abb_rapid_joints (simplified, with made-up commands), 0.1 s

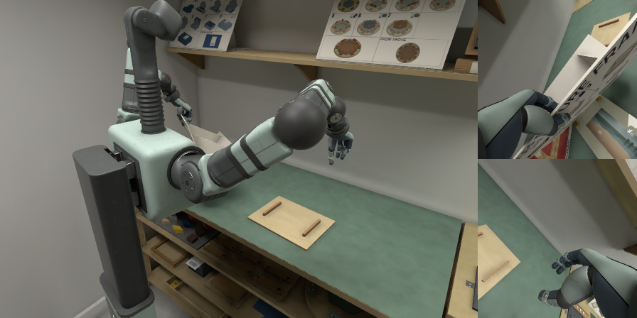R joints 170 52 26 113 53 -15 -43, 481 -318 1225, 0 0 -100, 100 9 0, 41, tips 12 13 105, 20 66 105, 5 66 105, -8 34 55. L joints 167 0 -56 124 -44 -29 -44, 363 377 1185, -15 6 -99, -94 31 16, 2, tips 22 -39 102, 19 -52 106, 6 -54 106, -9 -39 50. Torso joints 827. Base. Camera -275 -745 1617, 59 68 -43, 76 -65 -1
T_ROB_R: MoveAbsJ [170.0,51.6,26.0,112.6,52.7,-15.0,-43.2], v10, fine, tool0;
T_ROB_R: g_MoveTo 41.2;
T_ROB_R: Set_thumb [12.3,12.6,104.7];
T_ROB_R: Set_index [19.9,66.3,105.3];
T_ROB_R: Set_middle [5.1,66.4,105.2];
T_ROB_R: Set_ring [-8.2,33.9,55.5];
T_ROB_L: MoveAbsJ [166.5,0.0,-55.5,123.9,-43.9,-29.4,-43.8], v10, fine, tool0;
T_ROB_L: g_MoveTo 1.9;
T_ROB_L: Set_thumb [22.5,-38.6,101.9];
T_ROB_L: Set_index [18.8,-52.2,105.6];
T_ROB_L: Set_middle [6.0,-54.0,105.9];
T_ROB_L: Set_ring [-8.9,-38.6,49.6];
Set_torso [827.2];
Set_base [0.0,0.0,0.0];

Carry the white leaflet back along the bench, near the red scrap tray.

T_ROB_R: MoveAbsJ [170.0,51.6,26.1,112.7,52.7,-15.0,-43.1], v20, fine, tool0;
T_ROB_R: g_MoveTo 41.4;
T_ROB_R: Set_thumb [12.4,12.4,104.7];
T_ROB_R: Set_index [19.8,66.3,105.3];
T_ROB_R: Set_middle [5.0,66.2,105.2];
T_ROB_R: Set_ring [-8.2,33.8,55.6];
T_ROB_L: MoveAbsJ [161.7,-0.7,-66.5,120.4,-50.6,-31.4,-39.9], v500, fine, tool0;
T_ROB_L: g_MoveTo 0.0;
T_ROB_L: Set_thumb [25.1,-57.5,92.6];
T_ROB_L: Set_index [17.4,-38.2,100.6];
T_ROB_L: Set_middle [3.6,-29.0,91.9];
T_ROB_L: Set_ring [-9.0,-37.4,48.2];
